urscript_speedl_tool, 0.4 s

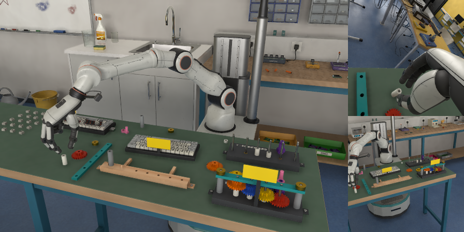R -421 585 1010, -2 100 -2, -83 -3 -56, 26, tips 21 43 176, 33 90 178, 9 90 178, -14 57 94, -30 55 84. Base. Camera 1513, 0 41 91, 100 0 0

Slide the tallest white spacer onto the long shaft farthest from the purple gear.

speedl(in_tool([-0.006, 0.007, 0.024, 0.00, 0.00, 0.02]), a=5)
rq_move(206)
set_thumb([0.000, 0.000, 0.000])
set_index([0.000, 0.000, 0.000])
set_middle([0.000, 0.000, 0.000])
set_ring([0.000, 0.000, 0.000])
set_little([0.000, 0.000, 0.000])
set_base([0.000, 0.000, 0.000])
